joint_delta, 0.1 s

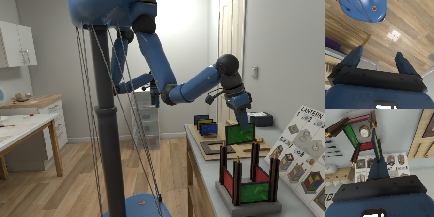R joints 74 26 95 17 -111 -51, 277 -698 254, 30 -7 -95, 27 96 1, 5. L joints 9 -25 134 0 -109 -9, 271 244 148, 0 0 -100, 0 100 0, 94. Torso joints 833. Base. Camera -248 -1283 512, 34 91 -24, 93 -36 -5

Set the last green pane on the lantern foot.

R501495497498509497495 L501500500500500499500 B500500500
